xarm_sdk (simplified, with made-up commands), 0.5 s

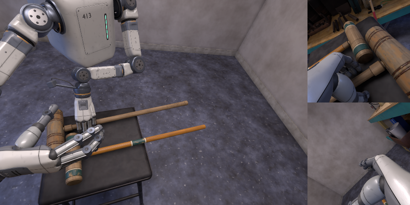R 440 -293 956, -29 96 -1, 96 29 0, 96, tips 15 -12 123, 21 106 124, 4 106 125, -13 107 122, -28 104 102. L 220 -215 629, -14 -9 -99, -87 48 8, 50, tips 15 -15 124, 21 -79 125, 4 -80 125, -12 -80 122, -27 -82 109. Camera 671 -355 1245, -38 56 -73, 75 66 12
right.set_servo_cartesian([439.7, -293.3, 955.7, 147.6, -89.6, 139.0])
right.set_gripper_position(850)
right.move_thumb(15.0, -12.0, 123.1)
right.move_index(21.1, 105.6, 124.2)
right.move_middle(4.0, 106.3, 125.3)
right.move_ring(-12.5, 106.7, 121.6)
right.move_little(-28.1, 104.4, 102.2)
left.set_servo_cartesian([219.5, -215.1, 628.6, 175.1, -8.3, -118.1])
left.set_gripper_position(440)
left.move_thumb(15.2, -14.7, 124.2)
left.move_index(21.0, -79.1, 125.5)
left.move_middle(4.1, -79.6, 125.3)
left.move_ring(-12.4, -79.9, 121.6)
left.move_little(-27.2, -82.2, 109.1)

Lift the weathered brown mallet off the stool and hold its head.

left.set_servo_cartesian([219.3, -215.1, 628.8, 175.1, -8.3, -118.1])
left.set_gripper_position(298)
left.move_thumb(15.3, -22.5, 124.2)
left.move_index(20.9, -69.7, 125.5)
left.move_middle(4.1, -70.0, 125.3)
left.move_ring(-12.4, -70.4, 121.7)
left.move_little(-27.3, -72.5, 109.1)
